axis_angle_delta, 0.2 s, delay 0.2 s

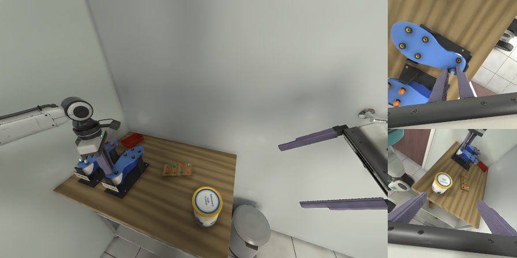R 424 -170 271, 8 78 -62, 91 20 36, 128. L 419 435 120, 0 0 -100, -84 -55 0, 20. Base. Camera 156 21 543, 81 20 -55, 24 -97 0

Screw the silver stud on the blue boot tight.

left position: 0.0 0.0 0.0; rotation: 0.00 0.00 -1.00 5.8; gripper: 0.9
base: 0.0 0.0 0.0
